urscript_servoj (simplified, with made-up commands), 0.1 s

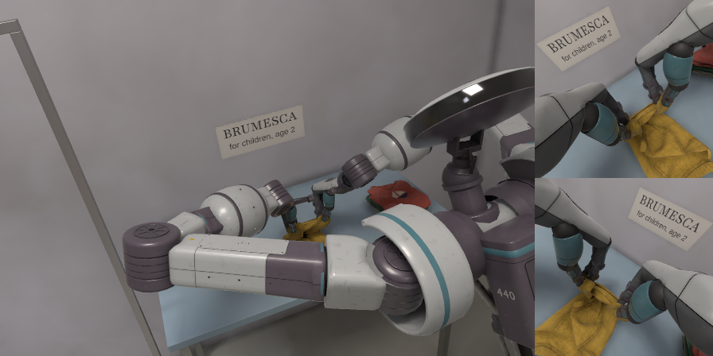R joints 123 34 -107 124 43 -68 99, 648 47 127, 4 15 -99, 99 13 6, 0, tips 22 47 154, 30 66 156, 6 63 153. L joints 133 60 -119 126 51 -44 69, 656 161 126, 1 -14 -99, -95 30 -5, 0, tips 22 -48 154, 32 -66 155, 7 -65 154. Torso joints 421. Base. Camera -385 609 1030, 80 -30 -53, -42 -90 -13
right: servoj([2.1493, 0.5939, -1.8627, 2.1619, 0.7429, -1.1847, 1.7199])
right: rq_move(255)
right: set_thumb([0.022, 0.047, 0.154])
right: set_index([0.030, 0.066, 0.156])
right: set_middle([0.006, 0.063, 0.153])
left: servoj([2.3212, 1.0515, -2.0752, 2.1975, 0.8972, -0.7713, 1.1970])
left: rq_move(255)
left: set_thumb([0.022, -0.048, 0.154])
left: set_index([0.032, -0.066, 0.155])
left: set_middle([0.007, -0.065, 0.154])
set_torso([0.421])
set_base([0.000, 0.000, 0.0000])

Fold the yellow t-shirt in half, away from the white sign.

right: servoj([2.1359, 0.5890, -1.8799, 2.2074, 0.6895, -1.2201, 1.7698])
right: set_thumb([0.025, 0.084, 0.138])
right: set_index([0.029, 0.040, 0.144])
right: set_middle([0.007, 0.055, 0.149])
left: servoj([2.2995, 1.0828, -2.0775, 2.2431, 0.8359, -0.7774, 1.2335])
left: set_thumb([0.026, -0.084, 0.138])
left: set_index([0.028, -0.042, 0.144])
left: set_middle([0.007, -0.055, 0.149])
set_torso([0.419])
set_base([0.000, 0.000, -0.0001])
